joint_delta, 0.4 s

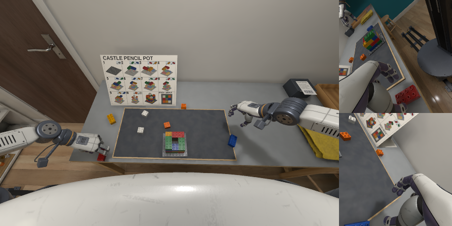R joints 77 86 -108 120 60 -28 18, 426 -337 142, 0 0 -100, 87 49 0, 55, tips 14 12 125, 24 81 126, 6 82 125, -10 40 66, -22 39 59. L joints 56 85 -100 110 119 -42 -95, 301 337 65, 0 0 -100, 5 100 0, 54, tips 15 -12 124, 24 -81 125, 6 -81 125, -10 -40 66, -21 -39 59. Torso joints 760. Base. Head -1 58. Camera 119 -1 697, 53 -1 -85, -2 -100 0

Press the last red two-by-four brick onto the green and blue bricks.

R500500500500501499500501t500500500i500500500m499500500l500500500 L496463469451527517448488t500494500i500506500m500506500r500500501l500500500 B500500500
